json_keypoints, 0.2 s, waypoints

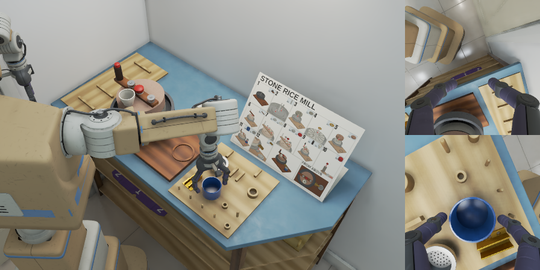R 199 -539 48, -20 -7 -98, -36 93 0, 83, tips 0 -50 146, 0 50 147. L 405 89 254, 0 0 -100, 88 48 0, 50, tips 0 34 146, 0 -33 147. Base. Camera -565 -531 1229, 64 2 -77, 3 -100 0
{"right": {"points": [222.2, -530.2, 164.9, 217.3, -587.1, 47.4, 180.1, -490.6, 47.7], "thumb": [0.0, -50.3, 146.3], "index": [0.0, 49.7, 146.9]}, "left": {"points": [404.2, 89.1, 374.1, 435.4, 105.7, 254.1, 373.7, 71.8, 254.0], "thumb": [0.0, 33.9, 146.2], "index": [0.0, -33.2, 147.0]}, "base": [0.0, 0.0, 0.000]}

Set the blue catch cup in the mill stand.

{"right": {"points": [222.0, -530.2, 165.2, 214.7, -581.0, 47.7, 182.3, -497.0, 47.9], "thumb": [0.0, -41.3, 146.3], "index": [0.0, 41.7, 146.9]}, "left": {"points": [404.5, 89.2, 374.0, 435.6, 105.8, 254.0, 373.8, 71.9, 254.0], "thumb": [0.0, 34.0, 146.2], "index": [0.0, -33.0, 147.0]}}
